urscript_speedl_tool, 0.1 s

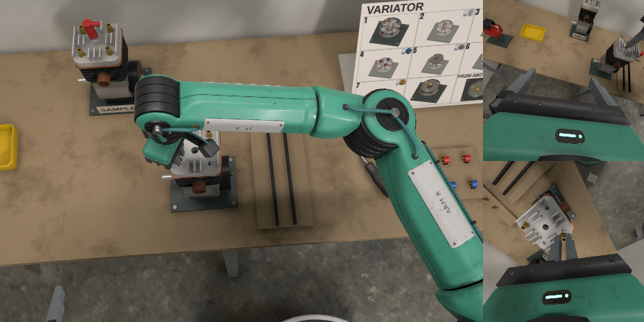R -134 838 342, 0 100 0, -36 0 -93, 9. L -354 751 54, -16 64 76, 98 1 20, 110. Base. Camera 1113, -1 93 37, 100 1 0

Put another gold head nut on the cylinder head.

speedl(in_tool([-0.001, 0.003, 0.026, -0.01, -0.03, 0.00]), a=5) # right
rq_move(254) # right
speedl(in_tool([0.000, 0.000, 0.000, 0.00, 0.00, 0.00]), a=5) # left
rq_move(0) # left
set_base([0.000, 0.000, 0.00])
